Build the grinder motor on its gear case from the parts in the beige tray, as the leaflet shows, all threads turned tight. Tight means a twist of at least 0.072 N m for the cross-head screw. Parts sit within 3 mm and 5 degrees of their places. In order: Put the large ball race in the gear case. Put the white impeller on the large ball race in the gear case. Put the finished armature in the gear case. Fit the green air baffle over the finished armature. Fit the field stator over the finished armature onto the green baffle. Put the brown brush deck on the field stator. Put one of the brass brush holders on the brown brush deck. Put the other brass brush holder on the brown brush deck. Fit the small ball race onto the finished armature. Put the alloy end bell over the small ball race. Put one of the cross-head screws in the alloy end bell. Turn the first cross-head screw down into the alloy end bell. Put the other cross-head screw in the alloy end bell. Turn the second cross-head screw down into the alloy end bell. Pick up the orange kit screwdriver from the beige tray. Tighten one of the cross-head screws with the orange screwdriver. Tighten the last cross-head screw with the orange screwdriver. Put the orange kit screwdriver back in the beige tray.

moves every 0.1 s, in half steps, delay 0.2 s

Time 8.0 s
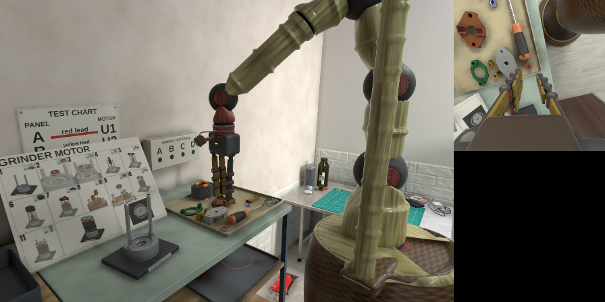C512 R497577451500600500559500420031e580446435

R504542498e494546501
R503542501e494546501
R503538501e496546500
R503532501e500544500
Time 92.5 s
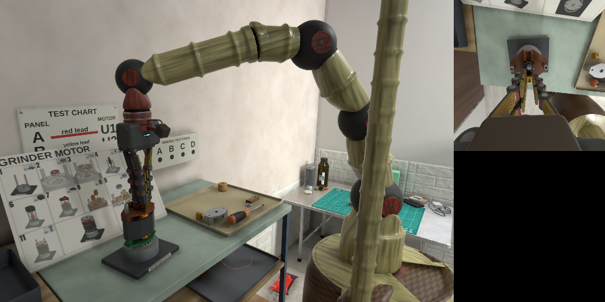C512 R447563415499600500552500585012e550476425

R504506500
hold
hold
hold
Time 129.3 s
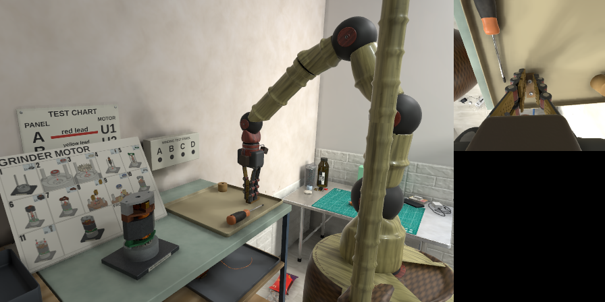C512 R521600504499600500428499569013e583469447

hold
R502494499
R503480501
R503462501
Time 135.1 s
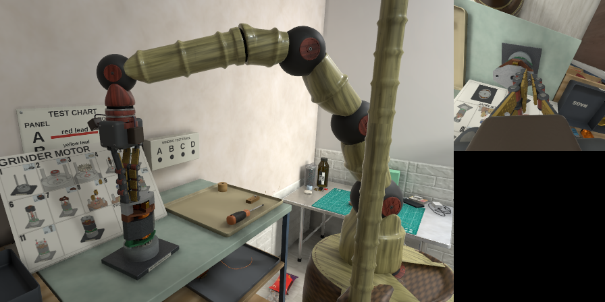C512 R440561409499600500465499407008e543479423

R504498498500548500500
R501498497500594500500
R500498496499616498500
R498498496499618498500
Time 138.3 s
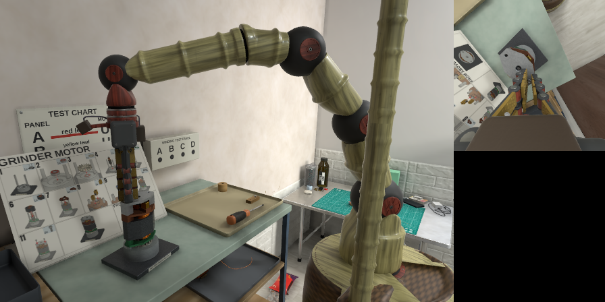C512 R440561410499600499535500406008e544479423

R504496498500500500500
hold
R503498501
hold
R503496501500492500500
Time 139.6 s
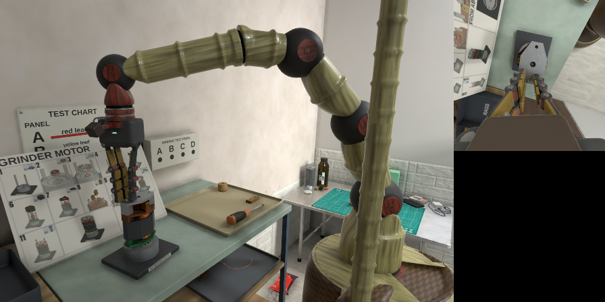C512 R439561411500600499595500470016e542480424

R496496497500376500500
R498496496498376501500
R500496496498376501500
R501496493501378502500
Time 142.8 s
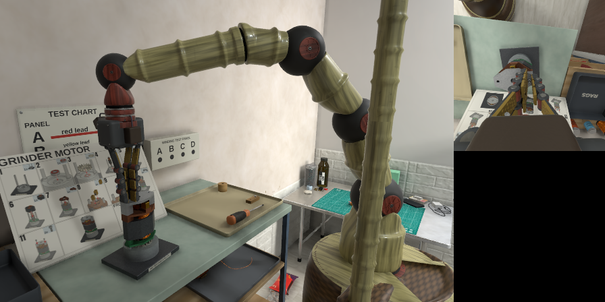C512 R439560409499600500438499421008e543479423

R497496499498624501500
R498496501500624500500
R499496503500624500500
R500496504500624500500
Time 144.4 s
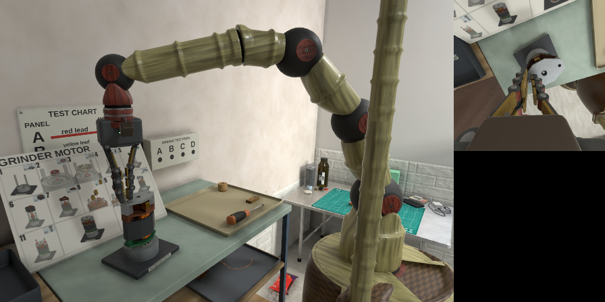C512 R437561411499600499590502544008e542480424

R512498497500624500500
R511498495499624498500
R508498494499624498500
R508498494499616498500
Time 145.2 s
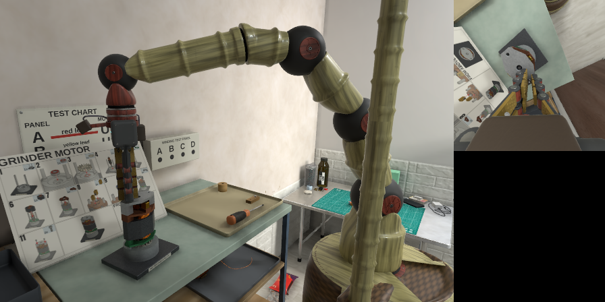C512 R440561410499600500537500407008e544479423

R504498500500500500510
R504498498500500500508
hold
hold
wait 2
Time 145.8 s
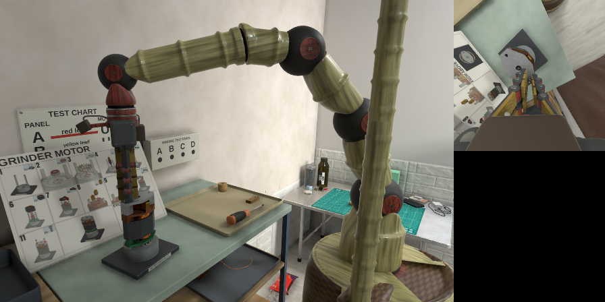C512 R440561410499600500535500406008e543479423

R504494503500492500500
R502494504500450500500
R500494504500406500500
R498494505500382500500
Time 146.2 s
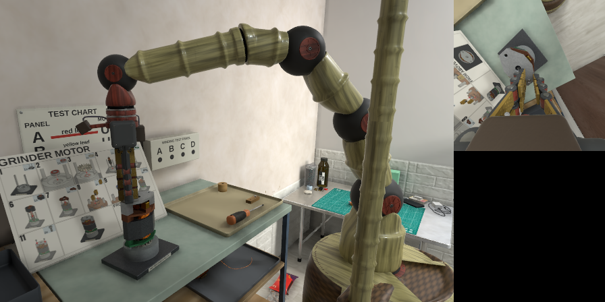C512 R440561410500600500537500407016e543479423

R498496505498376501500
R497496504498376501500
R498498501500376500500
R496496497501376502500
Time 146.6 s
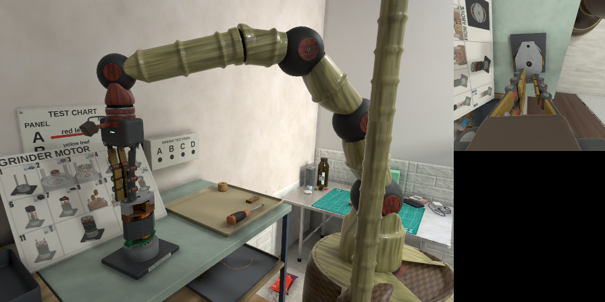C512 R439560411499600499591500459016e543479424

R496496495501376502500
R496496497500376500500
R498496496500376500500
R500496496500376500500
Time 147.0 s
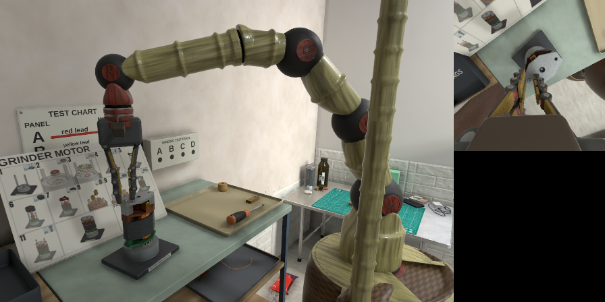C512 R437560411499600499589501545016e542480424

R501496493500376500500
R503496492500376500500
R504496494500378500500
R506496493501378502500
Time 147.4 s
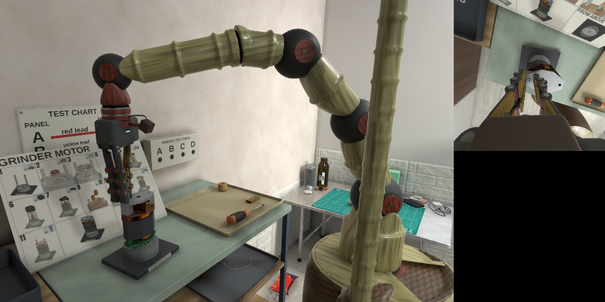C512 R437560410499600499520501598016e541481423

R506496495501376502500
R508496494500376500500
R509496496500376500500
R510498498500376500500
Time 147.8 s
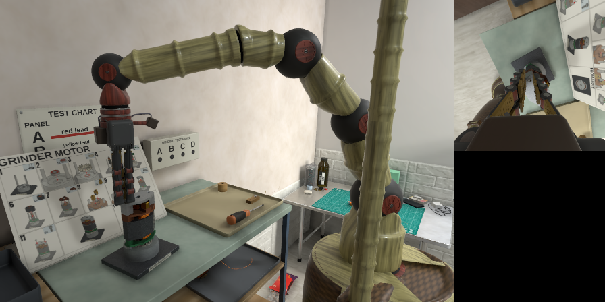C512 R437560409499600500436500577016e541480423

R511496499500376500500
R509496500500376500500
R509496500500376500500
R508498503500376500500
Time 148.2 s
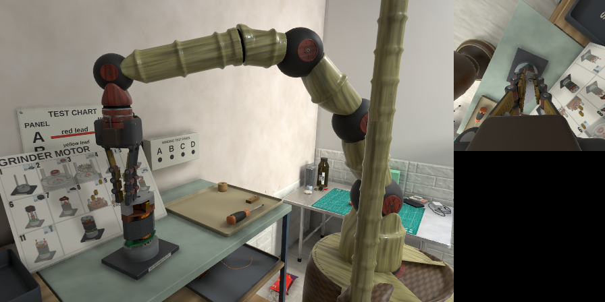C512 R438560408499600499400499499016e542480423

R508496503500376500500
R507496506500378500500
R507498506498386501484
R504498505498426501500
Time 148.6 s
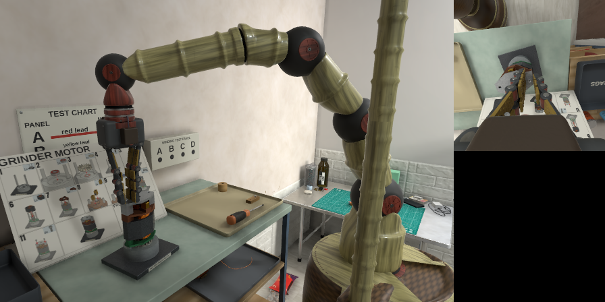C512 R439561409500600500439499421016e543479423

R504496503500470500500
hold
hold
hold
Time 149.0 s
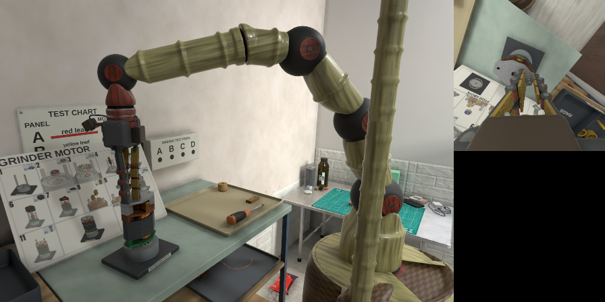C512 R440561410499600499489499401016e543479423

hold
hold
R504496498501508502500
R503496496501550502500
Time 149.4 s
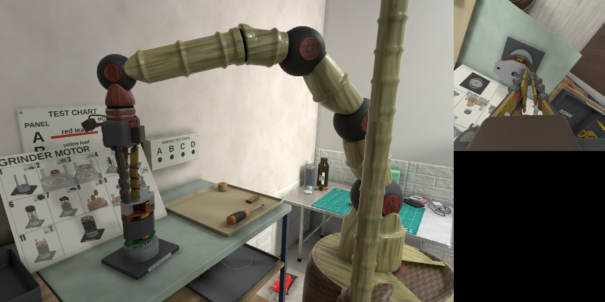C512 R440561410500600499490499401008e543479423

R502496495500596500500
R499496494500618500500
R500496496500622500500
R498496496498624501500
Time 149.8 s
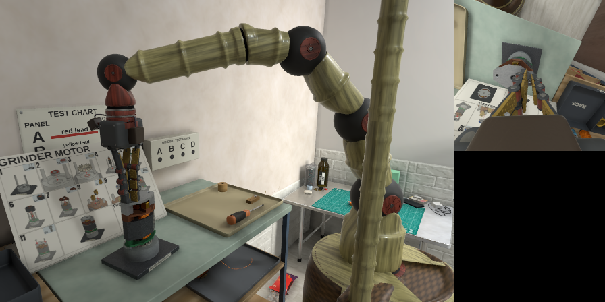C512 R440561409499600500456499410008e543479423

R497496499498624501500
R497496499500624500500
R498496501502624499500
R499496503500624500500
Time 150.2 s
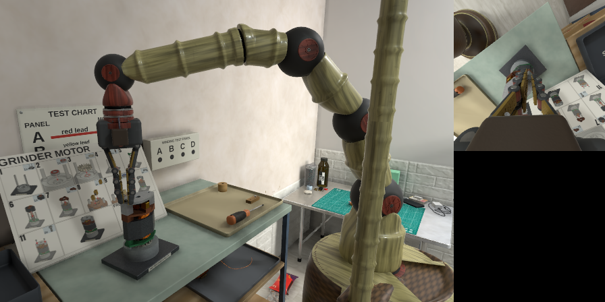C512 R438561408499600499403499477008e542480423

R499496503500624500500
R500496504500624500500
R501496506500624500500
R503496507500624500500
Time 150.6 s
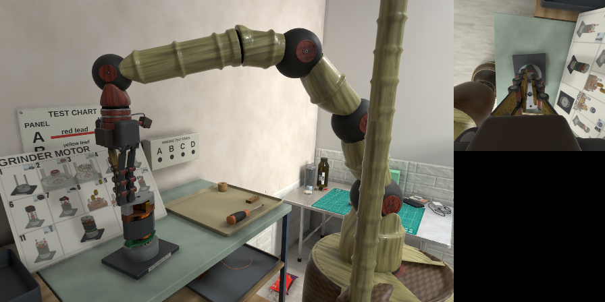C512 R437561408499600499421500562008e541480423

R503496507500624500500
R505496506500624500500
R507496506500624500500
R509498505499624498500
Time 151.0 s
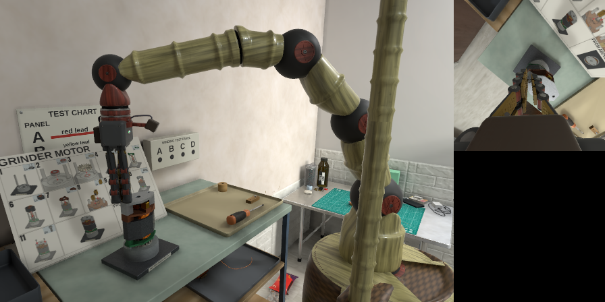C512 R436561409499600499488501599008e541481423

R509498505499624498500
R511498504499624498500
R512498501500624500500
R511498499500624500500
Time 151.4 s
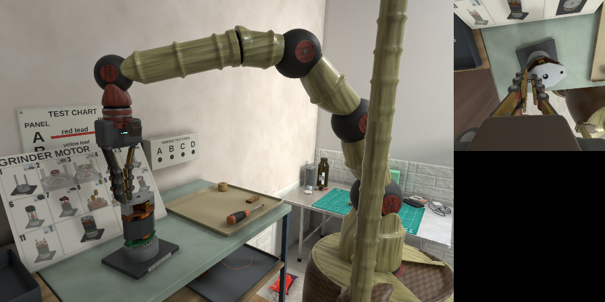C512 R437561411499600499578501563008e541480424

R511498499500624500500
R512498497499622498500
R509498496499622498500
R508498494499624498500
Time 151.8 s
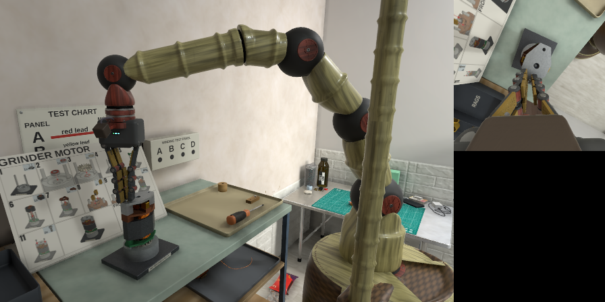C512 R438561411499600499599501490008e543480424

R508498494500616500500
R506498495500574500500
R505498497500528500500
hold
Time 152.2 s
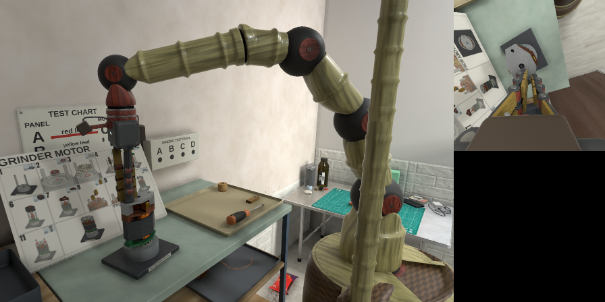C512 R440561410499600500546500411008e543479423

hold
R504498500500500500510
R504498500500500500508
hold
hold
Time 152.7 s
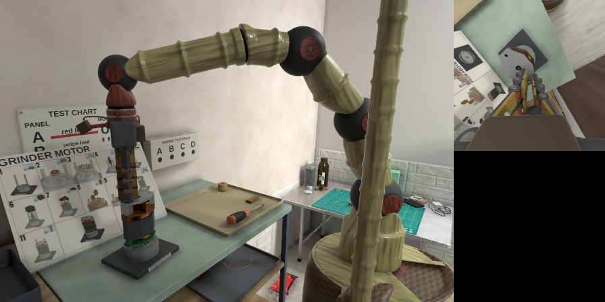C512 R440561410499600500535500406008e544479423

hold
hold
R503496501500492500500
R501496502500450500500
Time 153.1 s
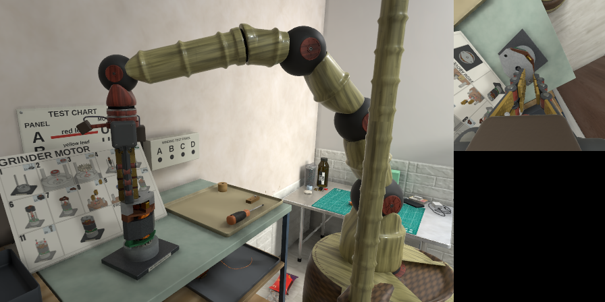C512 R440561410499600500535500406016e544479423

R500494504500404500500
R498494505500382500500
R497494504500378500500
R496496502500376500500
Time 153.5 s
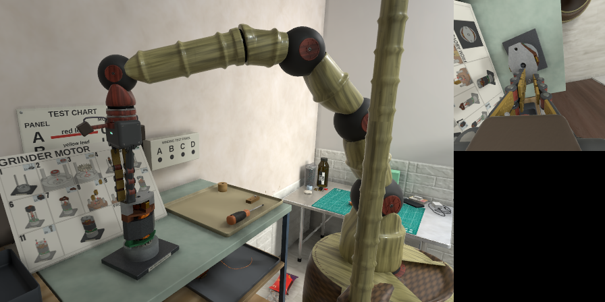C512 R439561411499600500572500431016e543479423

R498496501500376500500
R497496499500376500500
R496496497500376500500
R496496497500376500500
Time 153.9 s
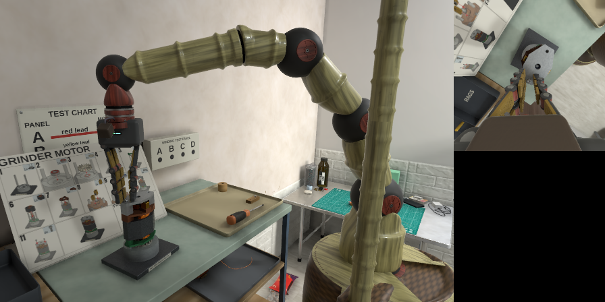C512 R438561411499600500599501513016e542480424

R498496496500376500500
R499496494500376500500
R501496493500376500500
R501496493500376500500
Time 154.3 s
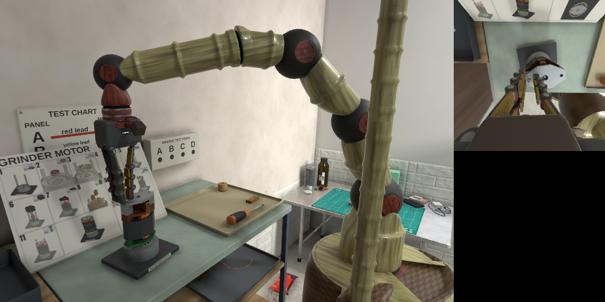C512 R437561411499600500552501586016e541481423

R504496494500376500500
R506496493500376500500
R506496495499378503500
R506496495498378501500
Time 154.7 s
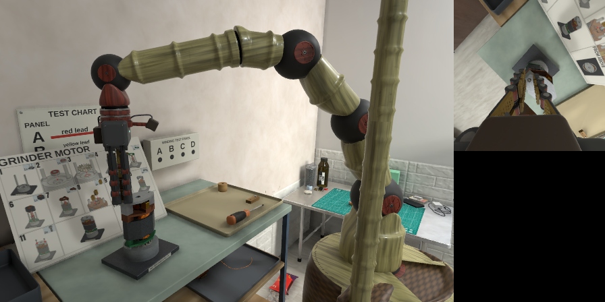C512 R437561409500600500476500597016e540481423

R509496496500376500500
R509498496502376499500
R510496498501376502500
R511496499500376500500
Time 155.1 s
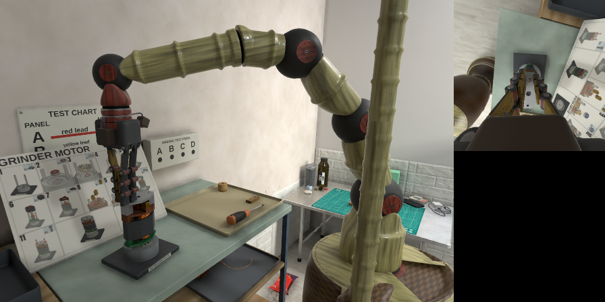C512 R438561408499600499405500532016e541481423

R511496504500376500500
R509498505500376500500
R509496505500376500500
R508496503500376500500
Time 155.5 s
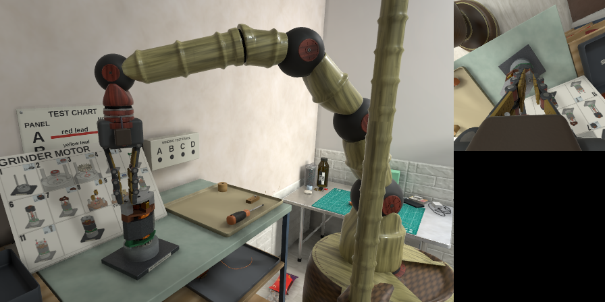C512 R439561409499600499416499446016e542480423

R506498504501384502484
R504498505501426502500
R504498503500472500500
hold
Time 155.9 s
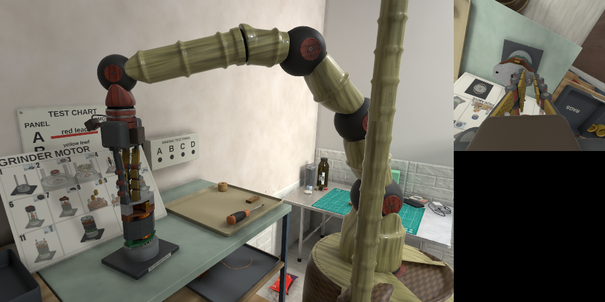C512 R440561409499600500484500401016e544479423

hold
hold
hold
hold
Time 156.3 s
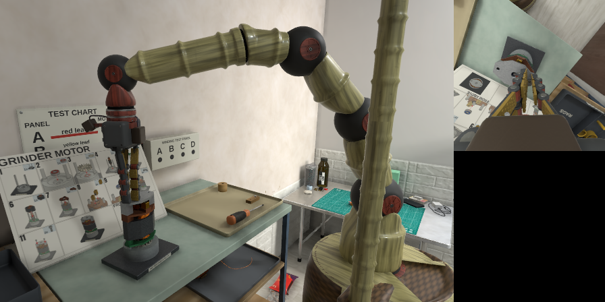C512 R440561410499600500489499401008e543479423

R504496498500508500500
R503496496500550500500
R502496495500594500500
R500496496500618500500
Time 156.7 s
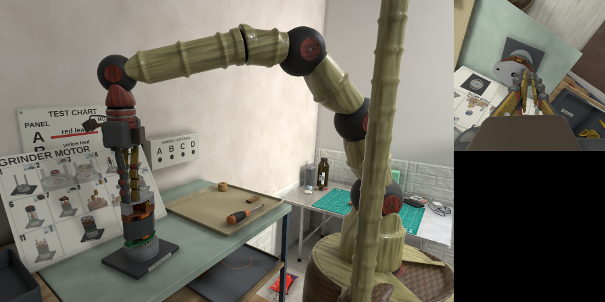C512 R440561409499600500484499401008e543479423

R500496496498624501500
R498496496498624501500
R496496497500624500500
R497496499500624500500
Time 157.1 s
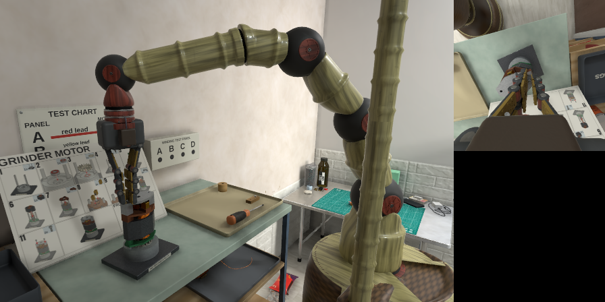C512 R439561408499600499415499447008e543480423

R498496501500624500500
R499496503500624500500
R499496503500624500500
R500496504500624500500
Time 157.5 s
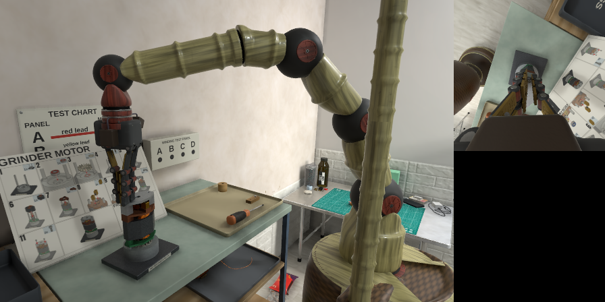C512 R438561408499600499402499522008e542480423

R501496506500624500500
R503498505500624500500
R503498507500624500500
R505498506499624498500
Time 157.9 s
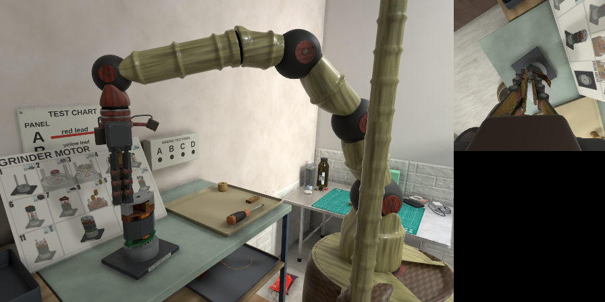C512 R436561409499600499456500590008e541481423

R507498506499624498500
R509498505500622500500
R509498505500622500500
R511498504500624500500
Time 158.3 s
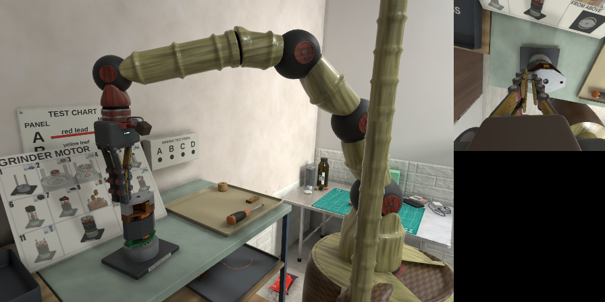C512 R437561411499600499553501585008e541481423

R512498501499624498500
R511498499499624498500
R511498499500624500500
R512498497500624500500
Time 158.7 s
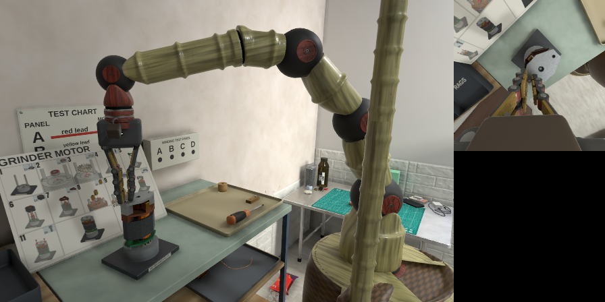C512 R438561411499600500599501512008e542480424

R509498496500624500500
R508496494497624499500
R508496494498616501500
R506496495500574500500
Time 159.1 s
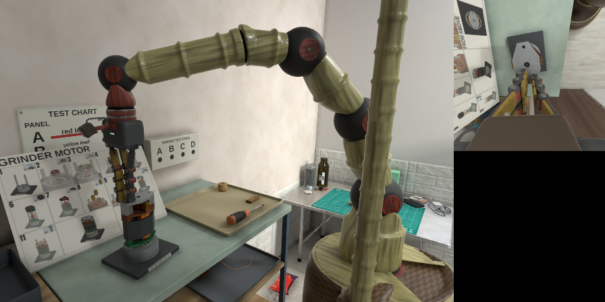C512 R439561411499600500572501430008e543480424

R504496498500528500500
hold
hold
R504496500500500500510
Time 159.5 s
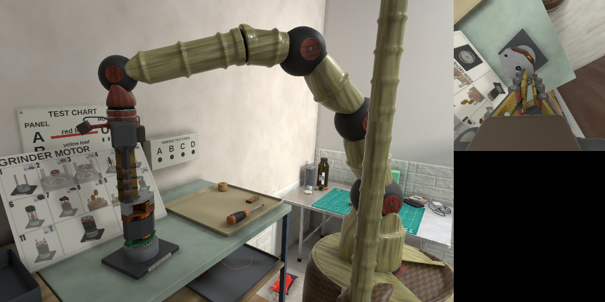C512 R440561410499600500535500406008e544479423

R504496498500500500507
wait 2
R503498501
hold
R502498504500474500500
